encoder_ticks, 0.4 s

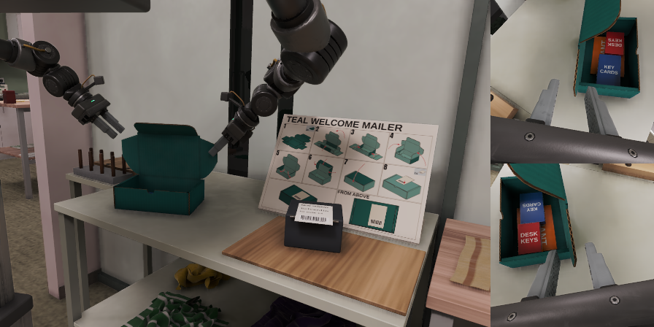R joints 50 28 -55 60 -59 4 8, 614 -152 164, 17 69 -71, 98 -2 21, 34. L joints 55 33 -65 68 -53 10 14, 615 161 200, 17 -70 -69, -97 2 -26, 34. Torso joints 945. Base. Camera -385 -404 350, 96 16 -22, 17 -99 3
2612,2361,1419,2727,1378,2093,2136,34,2672,2424,1305,2821,1440,2156,2212,34,945,0,0,2048

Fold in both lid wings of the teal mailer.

2611,2347,1416,2722,1386,2084,2138,34,2676,2345,1270,2696,1448,2178,2182,34,945,0,0,2048
